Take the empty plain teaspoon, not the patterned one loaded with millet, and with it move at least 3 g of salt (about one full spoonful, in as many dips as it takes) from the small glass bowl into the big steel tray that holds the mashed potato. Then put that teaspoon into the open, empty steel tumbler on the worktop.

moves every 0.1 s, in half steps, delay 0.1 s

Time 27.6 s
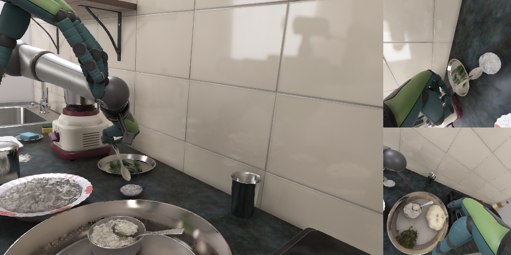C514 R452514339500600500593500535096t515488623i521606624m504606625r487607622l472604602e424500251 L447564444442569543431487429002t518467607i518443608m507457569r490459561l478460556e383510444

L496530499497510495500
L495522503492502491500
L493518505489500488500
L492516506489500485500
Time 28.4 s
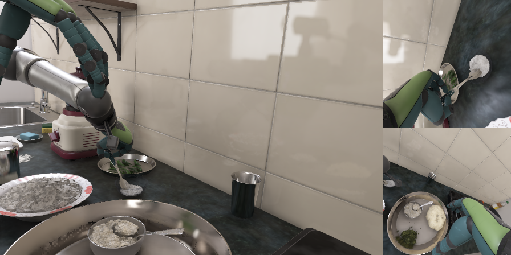C514 R452514339500600500593500535096t515488623i521606624m504606625r487607622l472604602e424500251 L445574445459583537424491435002t518467607i518443608m507457569r490459561l478460556e376514455

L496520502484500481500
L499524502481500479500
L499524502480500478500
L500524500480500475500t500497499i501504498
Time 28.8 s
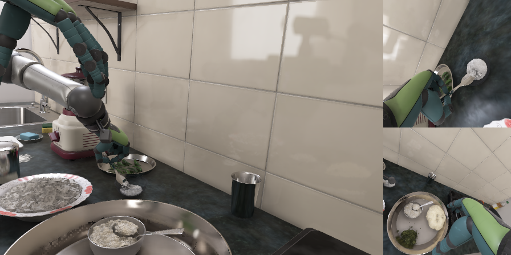C514 R452514339500600500593500535096t515488623i521606624m504606625r487607622l472604602e424500251 L445579445472592526423494436000t518464605i519446607m507457569r490459561l478460556e369517462

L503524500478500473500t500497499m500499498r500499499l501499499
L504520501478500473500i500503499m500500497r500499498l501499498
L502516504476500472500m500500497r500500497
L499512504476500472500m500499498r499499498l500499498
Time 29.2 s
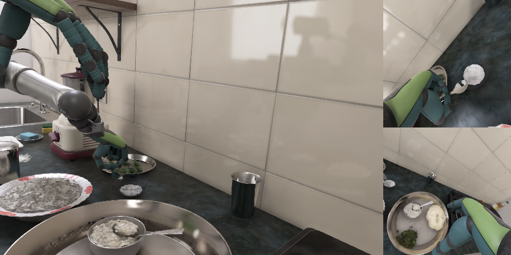C514 R452514339500600500593500536096t515488623i521606624m504606625r487607622l472604602e424500251 L446584444491599510423499437000t518463605i519447607m507456567r490458560l479459554e360522469

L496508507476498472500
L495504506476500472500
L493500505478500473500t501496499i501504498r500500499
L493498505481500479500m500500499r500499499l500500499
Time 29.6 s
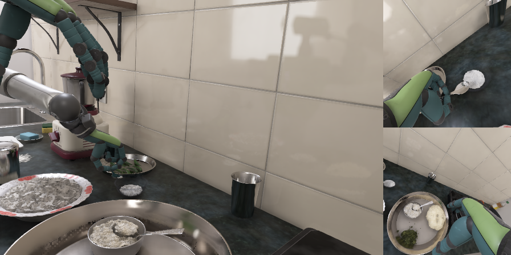C514 R452514339500600500593500536096t515488623i521606624m504606625r487607622l472604602e424500251 L446585445512599492423504436000t518463605i519447607m507455565r490458558l478459553e348527475

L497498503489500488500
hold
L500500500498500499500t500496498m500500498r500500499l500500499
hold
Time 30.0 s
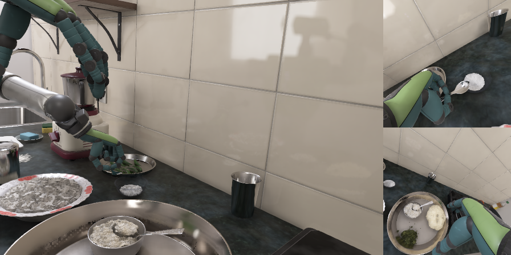C514 R452514339500600500593500535096t515488623i521606624m504606625r487607622l472604602e424500251 L446584445519597486423506436000t518463606i519447607m507455564r490457557l478459552e343529478

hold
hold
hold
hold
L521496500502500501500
